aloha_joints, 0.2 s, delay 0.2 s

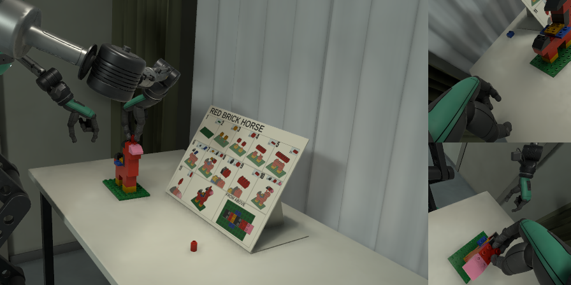R joints 67 28 -80 83 102 -67 -66, 431 9 181, 1 1 -100, -37 93 0, 8, tips 15 36 124, 23 59 126, 6 58 126, -10 43 56, -22 42 51. L joints 29 84 -70 127 18 -38 66, 351 274 107, 0 0 -100, -98 19 0, 28, tips 15 -17 124, 15 -77 125, 7 -44 74, -10 -40 66, -21 -39 60. Torso joints 341. Camera -11 -1219 537, 48 83 -27, 87 -49 6
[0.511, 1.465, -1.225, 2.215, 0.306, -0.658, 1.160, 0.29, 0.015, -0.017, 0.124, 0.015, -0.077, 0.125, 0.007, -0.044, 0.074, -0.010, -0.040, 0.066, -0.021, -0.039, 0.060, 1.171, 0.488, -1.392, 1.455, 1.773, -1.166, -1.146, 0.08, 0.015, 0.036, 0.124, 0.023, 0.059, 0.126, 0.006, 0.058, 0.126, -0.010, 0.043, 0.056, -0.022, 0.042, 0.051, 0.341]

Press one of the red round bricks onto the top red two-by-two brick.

[0.511, 1.466, -1.225, 2.215, 0.306, -0.658, 1.160, 0.29, 0.015, -0.017, 0.124, 0.015, -0.077, 0.125, 0.007, -0.044, 0.074, -0.010, -0.040, 0.066, -0.022, -0.040, 0.059, 1.170, 0.489, -1.391, 1.457, 1.773, -1.164, -1.146, 0.14, 0.015, 0.032, 0.124, 0.023, 0.063, 0.126, 0.006, 0.061, 0.125, -0.010, 0.044, 0.055, -0.022, 0.042, 0.051, 0.341]
